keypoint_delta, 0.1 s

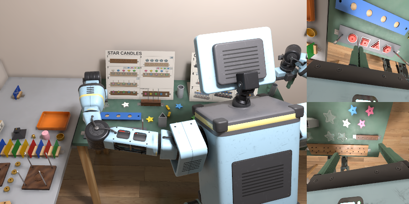R 667 910 1090, 0 100 -1, 97 0 24, 110. L -270 997 999, 0 100 1, 100 0 8, 2. Base. Camera 1164, 1 68 73, 100 -1 0

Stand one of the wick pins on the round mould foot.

R500500500500501500500500500 L482508482494500497503500501 B500500500
